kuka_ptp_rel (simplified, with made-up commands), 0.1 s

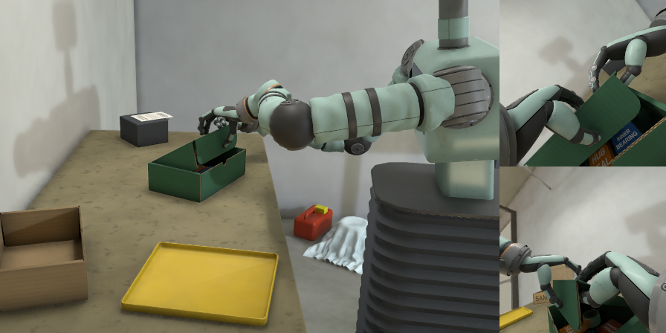R joints 33 20 -4 83 128 -57 -10, 571 -94 139, -1 98 -20, 82 12 56, 9, tips -3 29 101, 16 48 104, 4 54 105. L joints 82 33 -73 98 42 -78 101, 590 -42 123, 38 -12 -92, -88 27 -40, 50, tips 13 -8 105, 17 -69 106, 3 -73 105. Torso joints 220. Base. Camera 307 1300 537, 13 -93 -34, -99 -15 4

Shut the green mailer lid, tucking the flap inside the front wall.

R: PTP_REL {A1 -0.70, A2 0.77, A3 0.65, A4 0.31, A5 1.03, A6 -0.95, A7 0.16}
R: GRIP(27.1)
R: SET_thumb({thumb_x 7.0, thumb_y -8.3, thumb_z 2.1})
R: SET_index({index_x 0.8, index_y 9.2, index_z 1.2})
R: SET_middle({middle_x 0.0, middle_y 6.1, middle_z 0.1})
L: GRIP(32.5)
L: SET_thumb({thumb_x 0.3, thumb_y -1.1, thumb_z -1.0})
